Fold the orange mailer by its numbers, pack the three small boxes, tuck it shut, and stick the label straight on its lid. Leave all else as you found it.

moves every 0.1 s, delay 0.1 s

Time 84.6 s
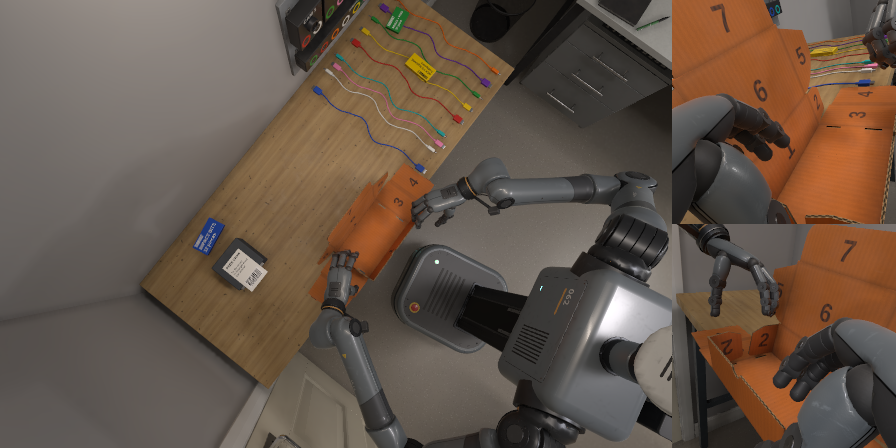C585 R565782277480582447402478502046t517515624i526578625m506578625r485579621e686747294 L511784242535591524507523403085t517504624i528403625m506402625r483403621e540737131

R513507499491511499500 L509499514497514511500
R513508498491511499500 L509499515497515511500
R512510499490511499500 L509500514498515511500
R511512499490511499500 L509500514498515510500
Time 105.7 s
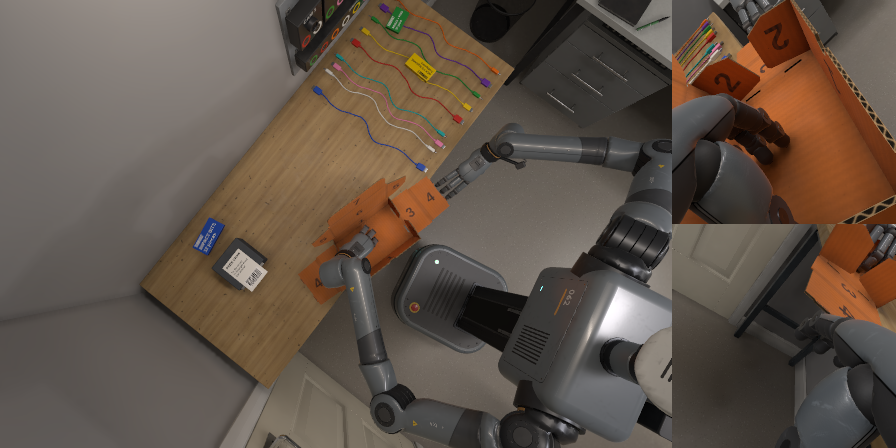C585 R605822320491599494422489438096t517463606i532630607m506632607r480631604e691725310 L518808259497600503430501429079t520500625i528402625m506407624r483403621e532738163

R498458506 Lt496495500m500496501
R477467504497501498500 Lt496495500m500495501
R459482505495502496500 Lt495496500m500494502
R449492508494504496500 Lt495497500i500501500m500494502
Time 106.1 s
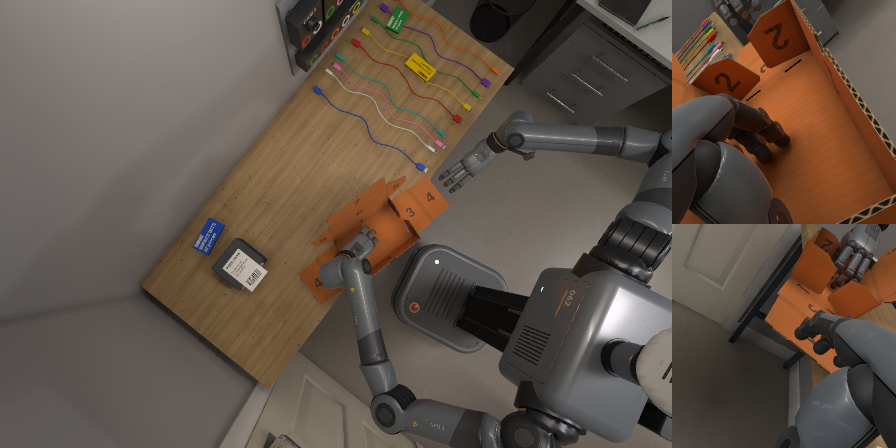C585 R597808321494599491421489440096t517463606i532630607m506631607r480631604e688719314 L518808259497600504431501428079t519500624i528402625m506406624r483402621e532738163

R447496507493504496500 Lt495498500m500493502
R447497506493504496500 Lt494499500m500492501
R447498506494504496500e457520512 Lm500491501
R448498506494504497500 Lt494501499
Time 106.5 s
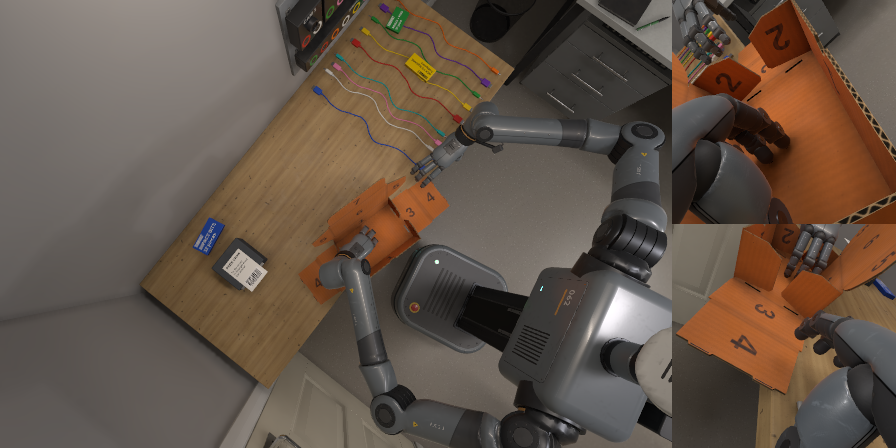C585 R574806323499598481417489446096t517463606i532630607m506631607r480631604e670729321 L518808258498600504431501428078t519499625i528403625m506406625r483402621e532738163

R449498504495504497500 Lt493502499m500490501
R455499494497503498500 Lm500489501
R463499484 Lt493503499
R469499478 Lt493504498m500488500
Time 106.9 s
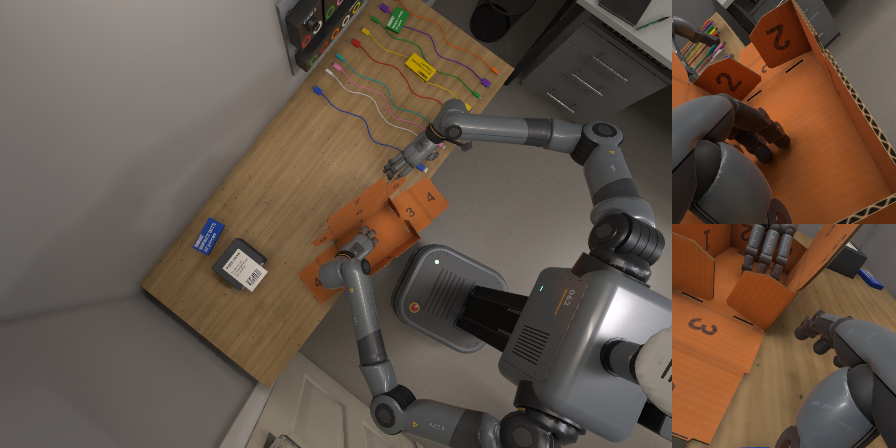C585 R555805320502597476414489450096t517463606i532630607m506631607r480631604e654736322 L518808259498600504431502428079t518499624i528403625m506406625r483402621e532738163

R473500477 Lt492505498
R484499479499500500500 Lt492506498m500487500
R495498483 Lt494506499
R503498486 Lt496507499
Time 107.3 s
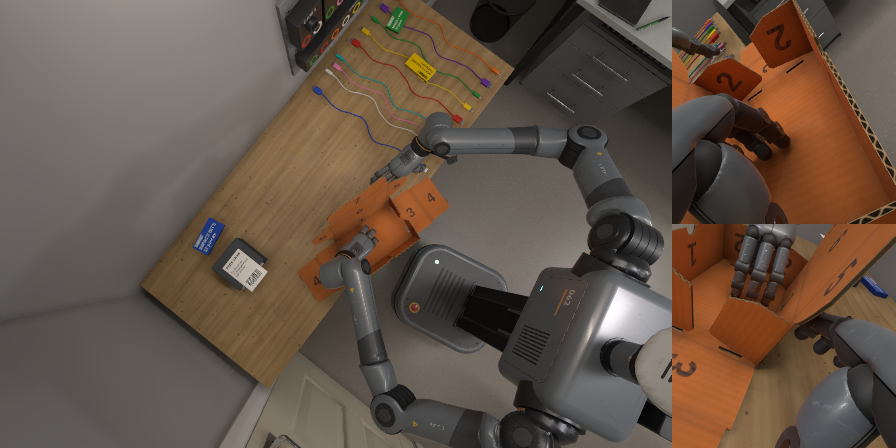C585 R548804311502597475414489450096t517463606i532630607m506631607r480631604e650738321 L518808259498600504431502428082t515501624i528403625m506402624r483402621e532738163

R506498489
R504499494 Lt497508498m500492500
R501501499 L499508499t498508498
R499502508500500500500 Lt499508498m500493500
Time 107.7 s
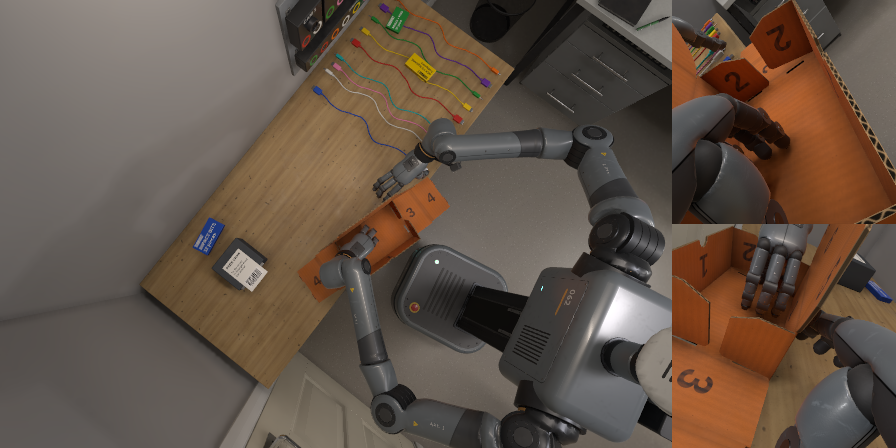C585 R550803308502597475414489450096t517463606i532630607m506631607r480631604e653737321 L518808259498600504431502428083t514501624i528403625m506400624r483402621e532739163

R502503515i500500499 Lt500509498
R514502522 Lm500494501
R528501525e520488504 Lt500510498m500495501
R535502517500499501500e528486502 Lt501510498
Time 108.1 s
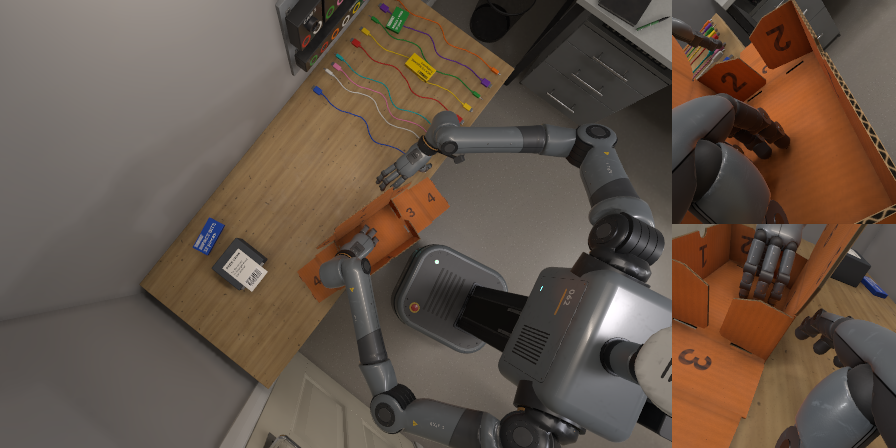C585 R557803316502597475414489450096t517463606i532630606m506631607r480631604e657735322 L518808259498600504430502428083t515501624i528403625m506400625r483402621e532739163

R535502504501499502500 Lt501511497m500495500
R531502485501498504500 Lm500495500
R527503468501497505500 Lt502511497m500495500
R525503461502497506500 Lt502510498m500496501
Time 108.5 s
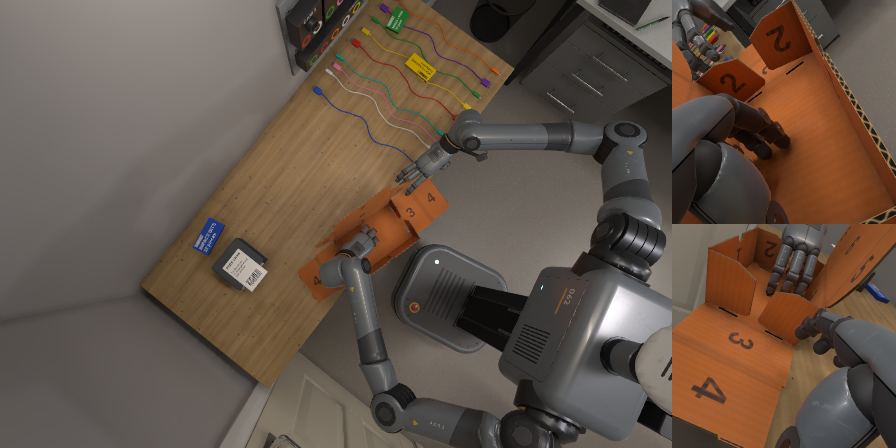C585 R571804311496597477416484448096t517463606i532630606m506631607r480631604e672730320 L518808259498600505430502429084t515503623i528403625m506401624r483402621e532739163

R523503463502497506500 Lt502510498
R514502477 Lt503511498
hold
hold
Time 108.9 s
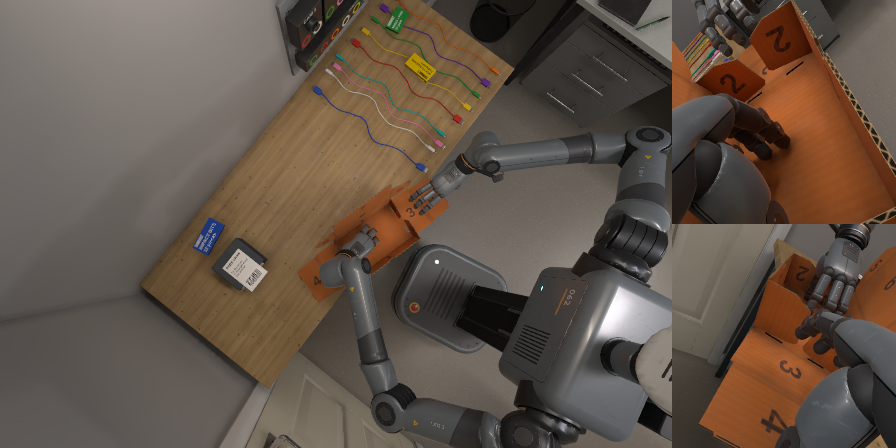C585 R578805301491597479419481445096t517463606i532630606m506631607r480631604e680727317 L518808260498600505430502429084t515503624i528403625m506402625r483402621e532739163

Lt503511498
R501501497500500500500
R510501483501499503500 Lt504511497
R520502468502498505500e520489491 Lt504512497m500496500
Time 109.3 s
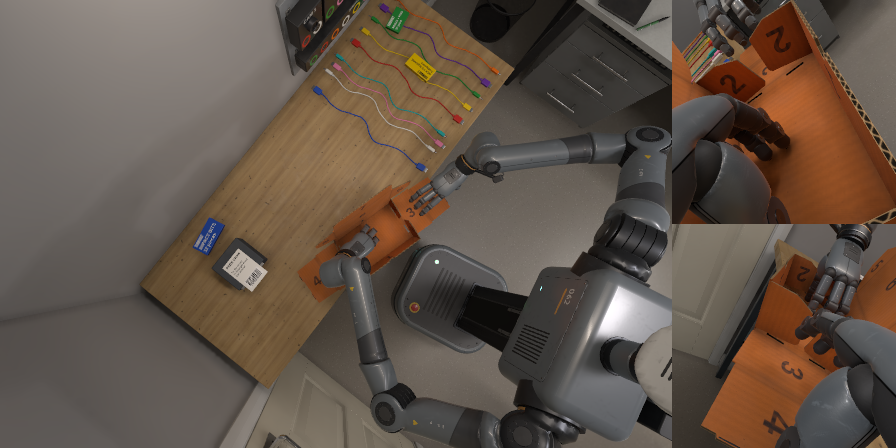C585 R579805298490597479419480444096t517463606i532630606m506631607r480631604e682726316 L518808260498600505430502429084t516503624i528403625m506402625r483402621e532739163

R525503461502497506500e523487489
R525503460502497506500 Lt504512497
R523502460502497506500
R516502461501497506500 Li500499500
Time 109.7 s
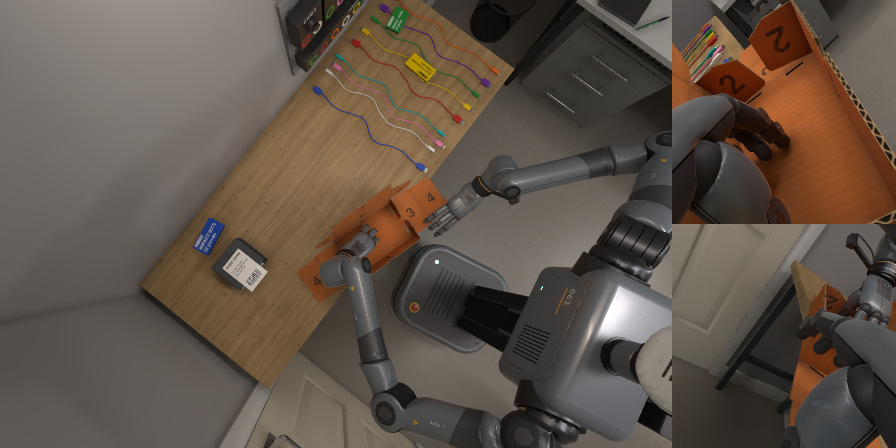C585 R590806281482597482424475440096t517463606i532630606m506631607r480631604e692721311 L518808260498600505430502429084t516504624i528403625m506402624r483402621e532739164

R498502467501498504500 Lt504512497
R479500475
R471499484
R473499492 Lm500495501
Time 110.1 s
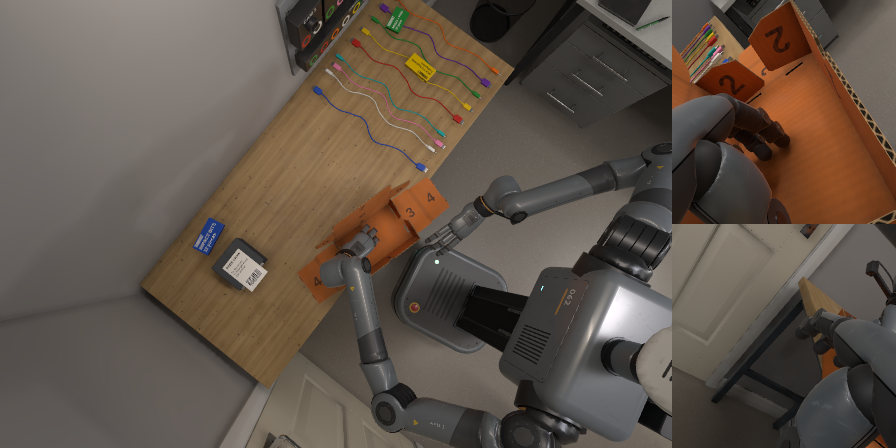C585 R585806269479596483426473438096t517463606i532630606m506631607r480631604e691730306 L518808260498600505430502429085t517504624i528402625m506403624r483402621e532739164

R481498500 Lt504511496
R488497506
R493499506
R498500502
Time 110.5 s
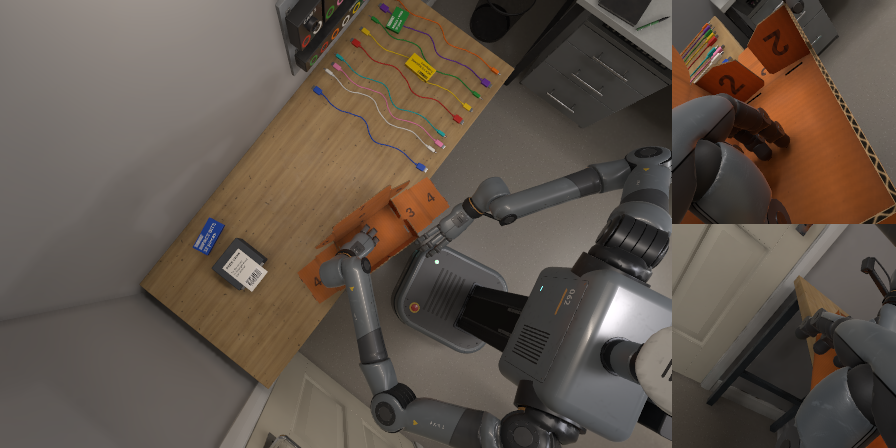C585 R579806270479596483426473438096t517463606i532630606m506631607r480631604e687734307 L518808260498600505429502429086t517505623i528402625m506402624r483402621e532739163

R506501499
R513502499
R523502508
R531502521e515462510
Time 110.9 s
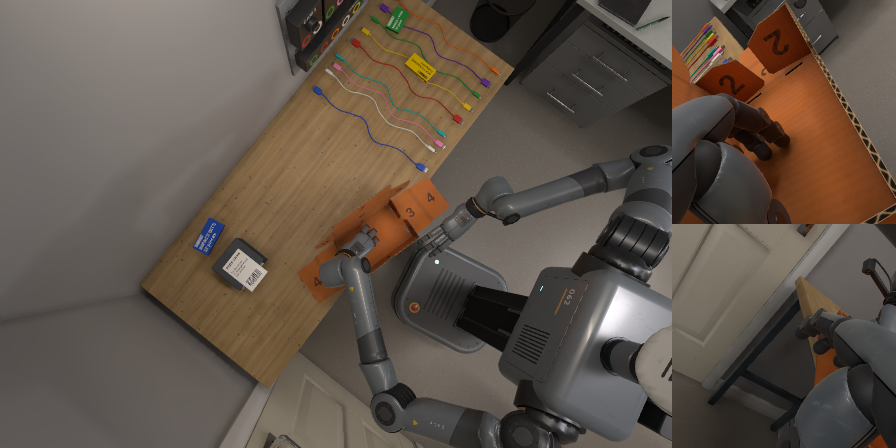C585 R585806271479596483426473438096t517463607i532630606m506631607r480631604e691728308 L518808260498600505429502429086t517505622i528402625m506402624r483402621e532739164

R533503532501501498500
R530504538502503496500 Lt503509498m500496502
R527505541503504495500 Lt503508498
R526506544503505495500 Lt504507498
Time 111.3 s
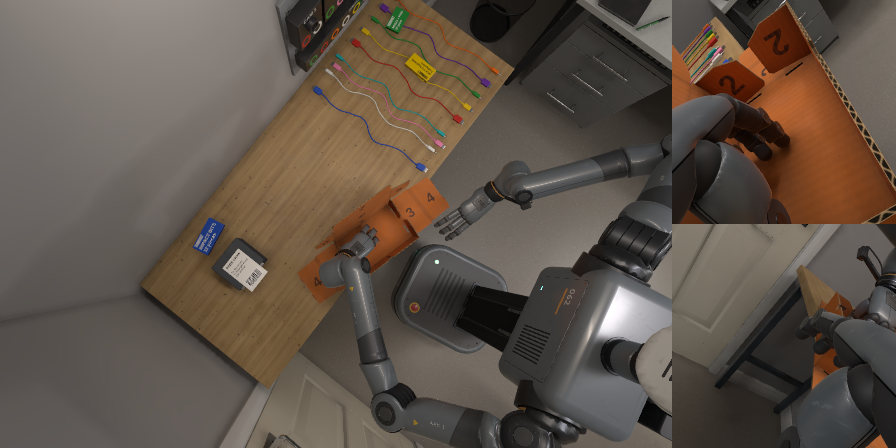C585 R599807287482597487423477441096t517463607i532630606m506631607r480631604e696713310 L518808260499600505429503429086t517505622i528402625m506402625r483402621e532739163

R526506545503505495500
R526507545504505494500 Lm500496501
R524509543504504494500 Lt503507499
R521514539503504495500
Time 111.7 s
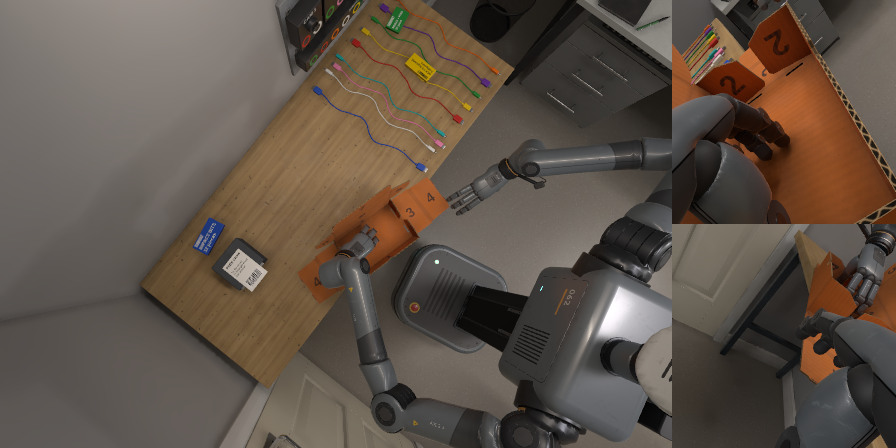C585 R611810307488599493417486446096t517463607i532630606m506631607r480631604e700709307 L518808259499600506429503429086t517505622i528402625m506402625r483402621e532739163

R512524525502503497500e497512500
R503534510 Lm500497500
R499539502
R498536500
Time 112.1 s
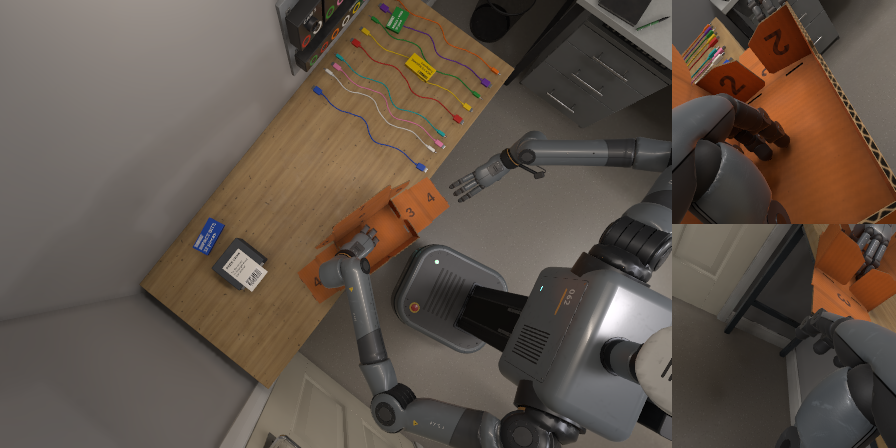C585 R614823313490599494416489448096t517463607i532630606m506631607r480631604e698719306 L518808259498600505429502429086t517504623i528402625m506402625r483402621e532739163

R498522499
R499507499
R500501500
hold
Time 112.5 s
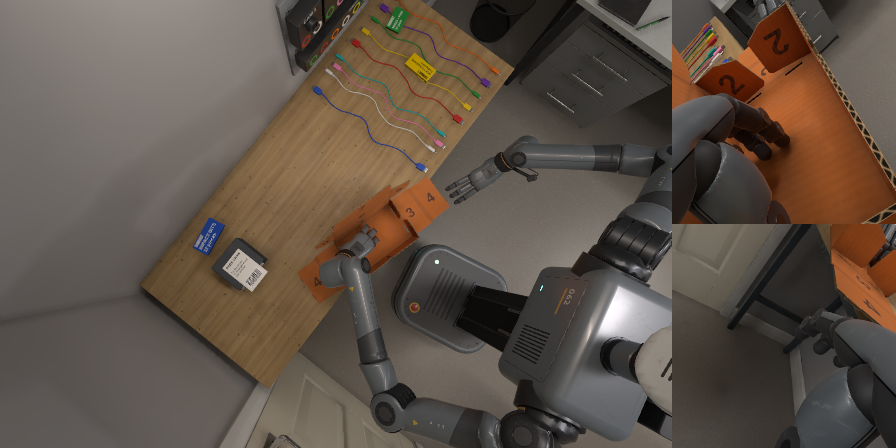C585 R614829313491599495416489447096t517463607i532630606m506631607r480631604e696723305 L518808259498600505429502429086t517504623i528402625m506402624r483402621e532739163

R498500499
R490500492 Lt503506498m500498501
R481500485500501500500
R477499482 Lt503506499
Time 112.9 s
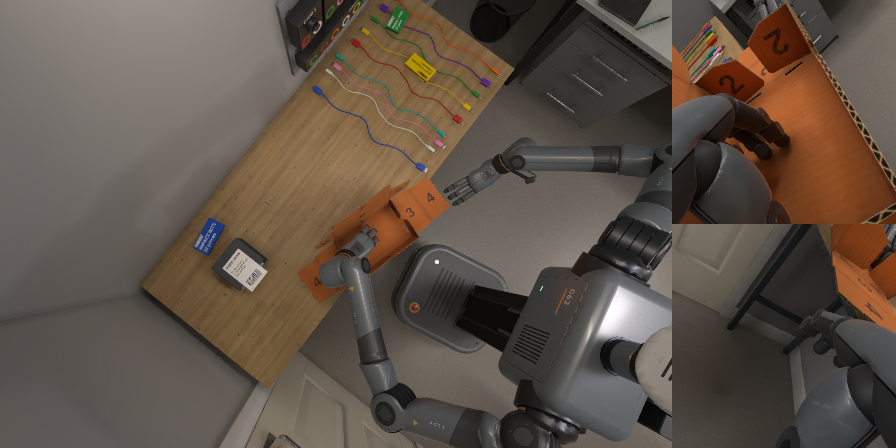C585 R611829311491599495415489448096t517463607i532630606m506631607r480631604e696723306 L518808259498600505429502429086t517505622i528402625m506402624r483402621e532739163

R479496483500501500500e492498509
R489481491
R499465499i500500501
R500458500500500499500 Lt503504499m500497502
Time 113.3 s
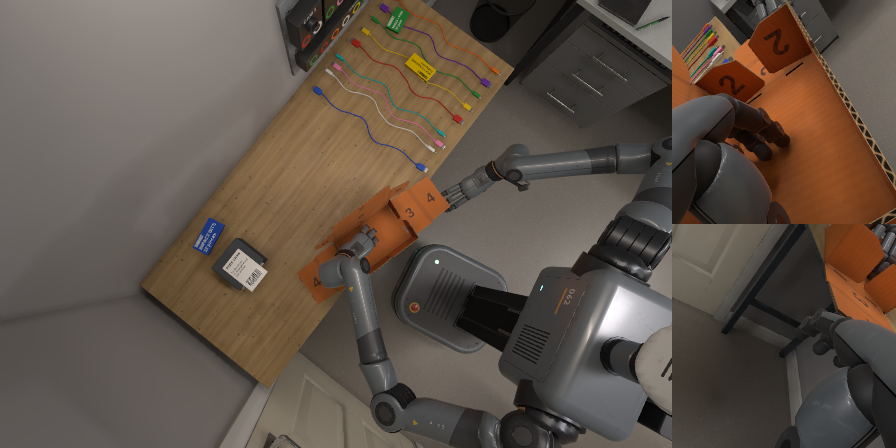C585 R605821306490599495415489449096t517463607i532630606m506631608r480631604e695717310 L518808259498600505430502429087t517506622i528402625m506403624r483402621e532739163

R497458498501500497500
R491460496502500496500
R486463495502499496500 Lt503503499
R479464495502499495500e484470516 Lt503503500
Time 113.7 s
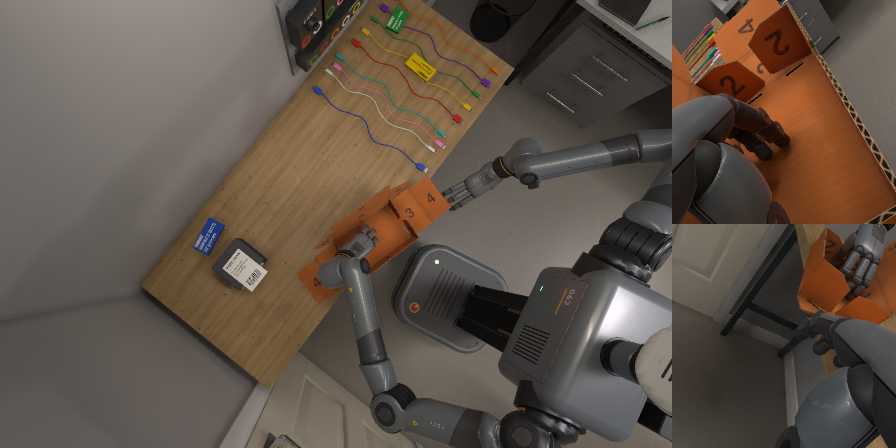C585 R602803304495600498414494448096t517463607i532630607m506631608r480631604e693701315 L518808259499600505430503429087t517505622i528402625m506403625r483402621e532739163

R472465497503498495500e480477516
R467468497503498495500m500501500 Lt503502500
R465473496502498496500
R465481495 Lt503502500m500497501
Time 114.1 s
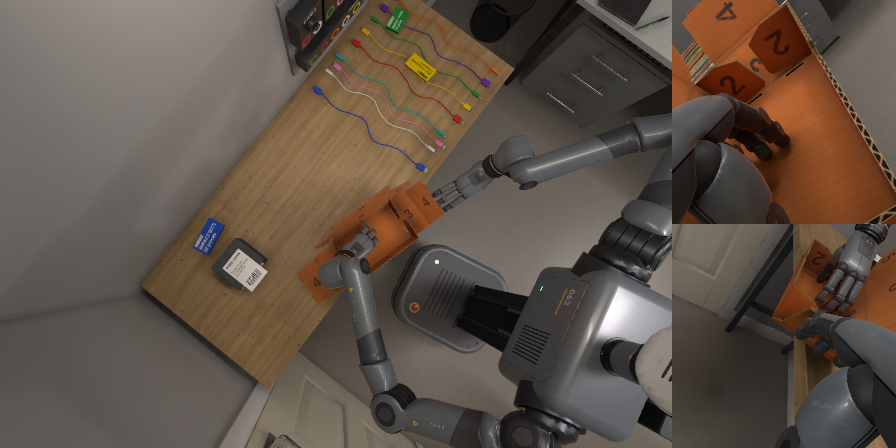C585 R589789302502600502416503446096t517463606i532630607m506631608r480631604e683695322 L518808259499600505430503429086t517505623i528402625m506402625r483402621e532739163

R468489494499500501500m500501499 Lt503501500
R481495496 Lt503501500
R493499499 Lt503500500
hold
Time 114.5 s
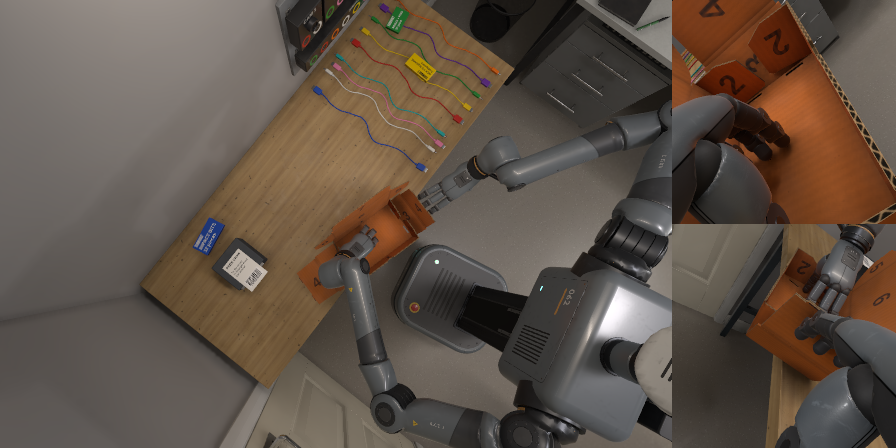C585 R581786300502600501416502446096t517463606i532630607m506631607r480631604e680701324 L518808259498600505430503429085t517504623i528402625m506402625r483402621e532738163

Lm500498501
R497500499t500502501i500496503m500498502r500497503 Lt503500501
R488497493500499501500t500506506i499490508m500492507r501491507 Lt503499501
R478494487501498503500t500511509i499487510m500488510r501487510 Lm500499501
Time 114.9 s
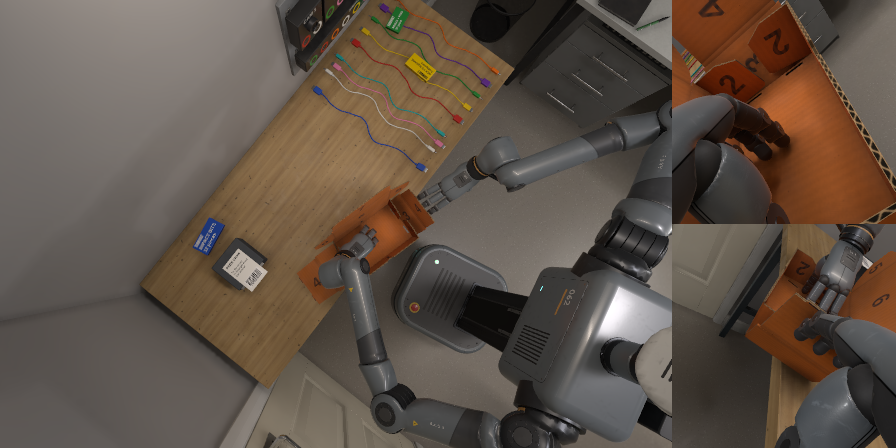C585 R579786299501600501416501445096t517465608i531626610m506628610r480627608e679704324 L518808259498600505430502429085t517504623i528402625m506402625r483402621e532738163

R473492485501497504500t500511508i499488509m500488509r501488509
R474492485500498503500t500512507i499488508m500488508r501488508
R475494485500499504500t500509504i499488507m500488507r501488507
R476497484500499505500t500506503i499487506m500488505r501488505
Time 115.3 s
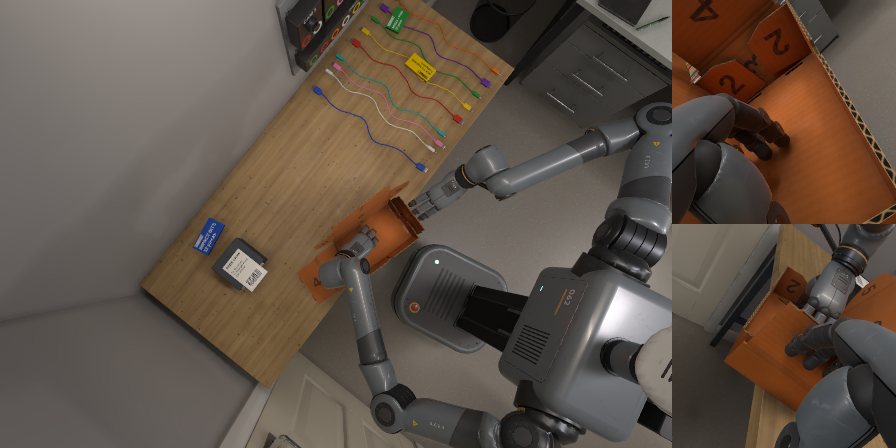C585 R568782292495600502418497443096t517480619i530610621m506611622r482611619e674715325 L518808259498600505430502429085t517503624i528402625m506402625r483402621e532738163

R477500484499500506500t500504501i499487503m500489502r501488502
R479503485498500507500t500505502i499490501m500489500r501489500
R481506488497499508500t500505503i499491500m500488500r501488500 Lm500500501
R482508490497499507500t500509503i499489500m500488500r501488500
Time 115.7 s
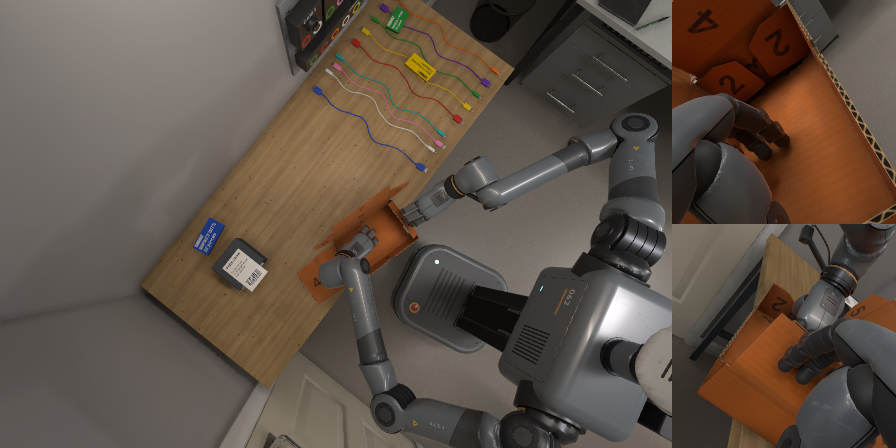C585 R559783285485599499419488442092t517486621i528594625m506595624r483595621e670726322 L518808259498600505430502429085t517503624i528402625m506402625r483402621e532738163

R483510491498500507500t500511502i499488500m500488500r501488500
R483512491498500507500t500512502i499489500m500488500r501488500
R484513493499499507500t500510500i500495500m500495500r500495500
R485513496500498508500t499510499i500498500m500495500r500495500
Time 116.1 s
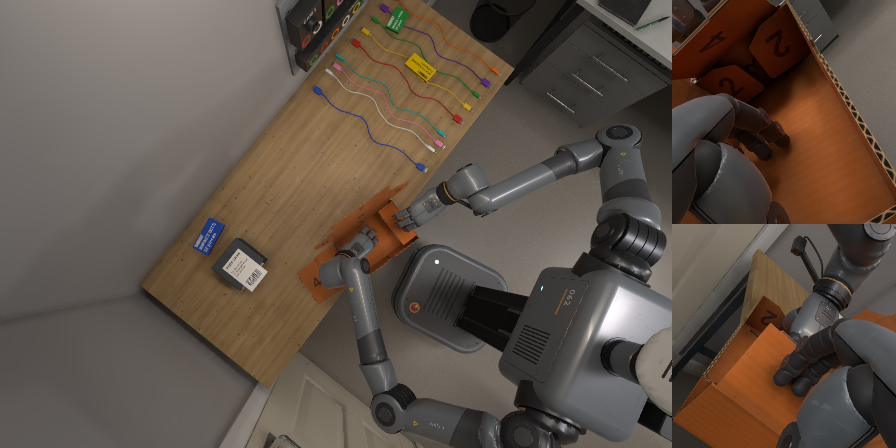C585 R552787281475597496422477442063t517500624i526578625m506581624r484581621e667734319 L518808259498600505430502429085t517504623i528402625m506402624r483402621e532738163

R488514498499497508500t499510499
R491515498499497506500t500512500m500498500 Lm500500501
R494515499t500504500i500499500m500498500
R496514499501500499500t501511500i500494500m500496500
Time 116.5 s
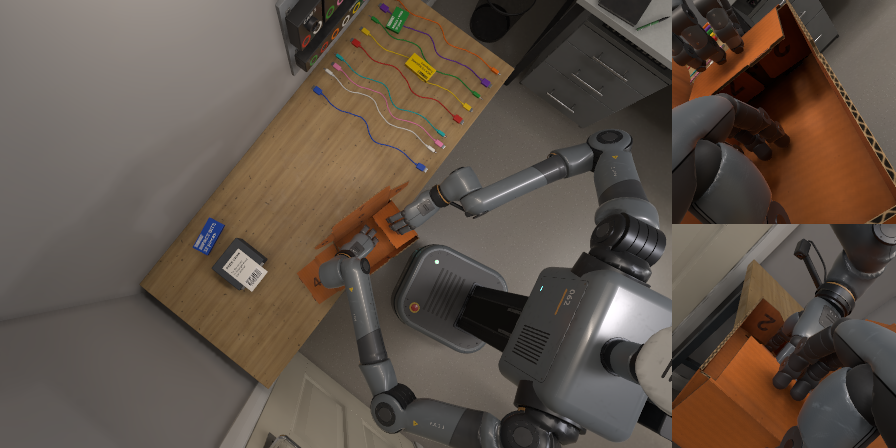C585 R548792280467594494426470439050t517511623i526577625m506579624r485579621e665737318 L518808259498600505430502429085t517504623i528402625m506402624r483402621e532738163

R498513500503500497500t501517498i499490499m500495499 Lm500501501
R500512501504501495500t500502500i500503500m500502500
R501511503504502494500i501506500
R501510502504502494500t499493501i501507501
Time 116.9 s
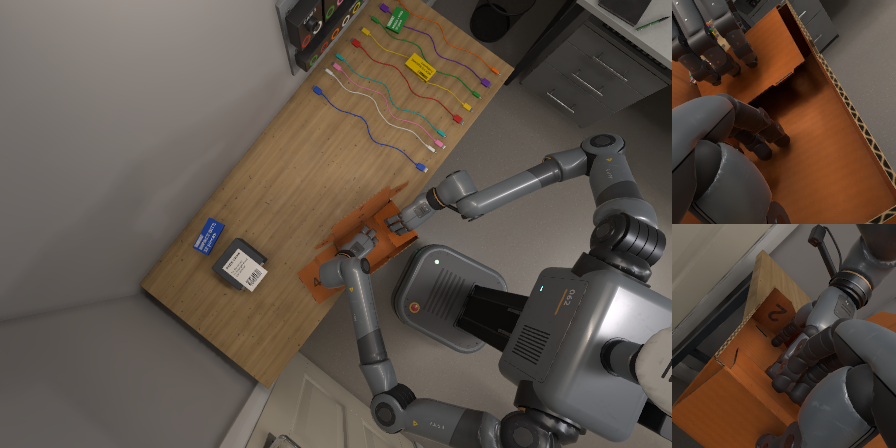C585 R548797279472596498424477439044t517518623i526578624m506578624r485579621e663741316 L518808259498600505430502429085t517504623i528402625m506402624r483402621e532738163

R501507502503501496500t500497500i500503500
Rt500499500i500501500
hold
Ri500499500
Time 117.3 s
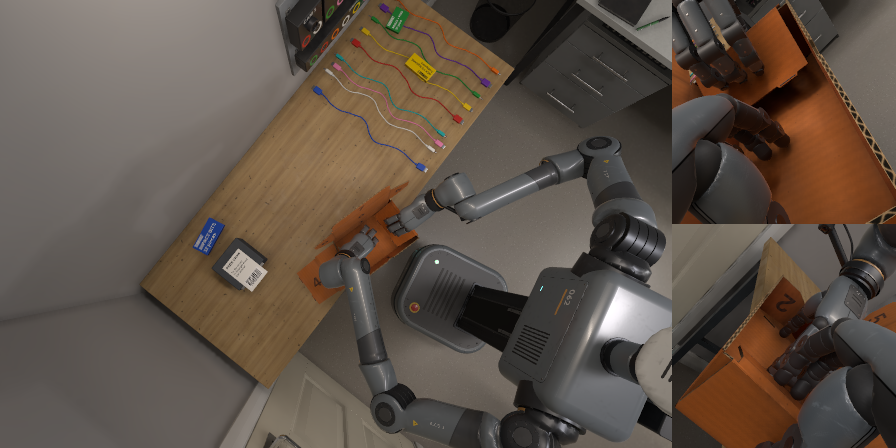C585 R548798280474597501423480439049t517515623i527581625m506579624r485579621e663741315 L518808259498600505430502429085t517504623i528402625m506402624r483402621e532738163

R499503501500500498500t500503500i500501500r500497500
R498510502501500496500t500505500i500500501r500495500
R497516503502501494500i500499500r500495500
R498514506502501493500t500504500i500499500r500495500 Lm500502501
